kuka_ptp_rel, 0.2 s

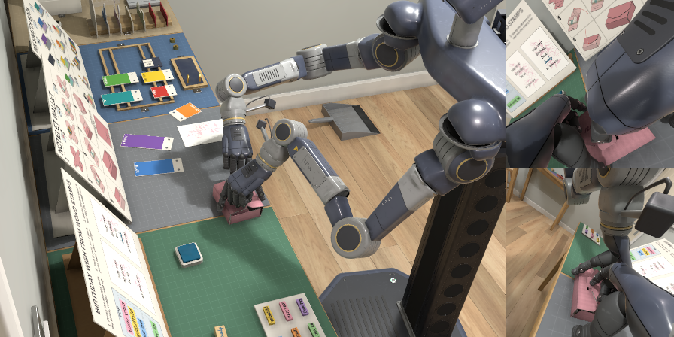R joints 49 57 -79 78 103 -72 -72, 482 -114 848, 0 24 -97, 1 97 24, 49, tips 15 3 124, 15 91 126, 6 43 75, -10 40 66, -21 39 60. L joints -3 43 -59 85 1 -97 72, 500 -33 833, 0 0 -100, -97 -24 0, 72, tips 15 12 123, 15 -105 124, 6 -43 74, -10 -40 66, -21 -39 59. Torso joints 545. Base. Camera 744 1200 2055, -16 -73 -66, -98 17 5

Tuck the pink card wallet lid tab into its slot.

R: GRIP(48.4)
L: GRIP(71.9)
